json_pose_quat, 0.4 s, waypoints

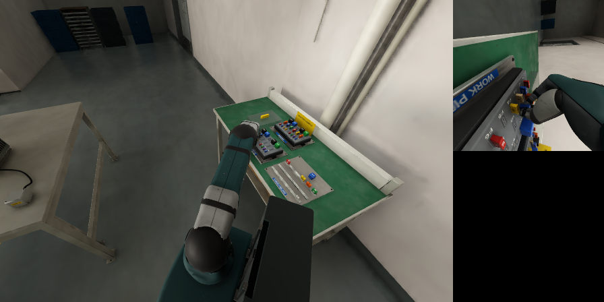R 91 -796 863, -47 -52 -71, 71 -71 6, 0, tips 14 39 124, 16 55 125, 6 45 63. Base. Head -68 46. Camera -30 101 1618, 26 -64 -72, -93 -38 0
{"arm": {"position": [0.091, -0.796, 0.863], "rotation": [0.169, 0.859, 0.345, -0.339], "gripper": 0.000, "thumb": [0.014, 0.039, 0.124], "index": [0.016, 0.055, 0.125], "middle": [0.006, 0.045, 0.063]}, "base": [0.000, 0.000, 0.000], "head": [-1.184, 0.804]}

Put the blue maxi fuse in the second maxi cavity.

{"arm": {"position": [0.090, -0.795, 0.855], "rotation": [0.163, 0.860, 0.347, -0.337], "thumb": [0.018, 0.066, 0.111], "index": [0.022, 0.027, 0.110]}, "head": [-1.182, 0.804]}
